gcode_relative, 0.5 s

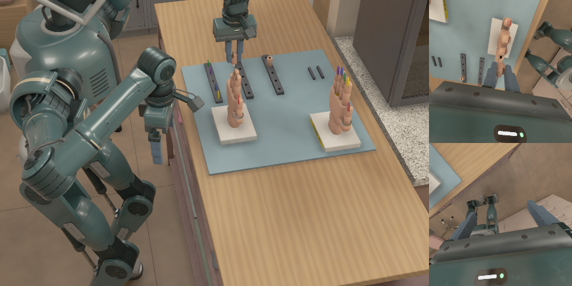R 352 -299 1219, 1 0 -100, 0 -100 0, 110. L 457 133 1137, 0 1 -100, -94 -34 0, 18. Base. Camera 619 -1283 2215, -11 70 -70, 99 15 0

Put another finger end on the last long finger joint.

T2 G91 G1 X0.4 Y-6.5 Z-10.3 A0.0 B0.0 C0.0 S0.0
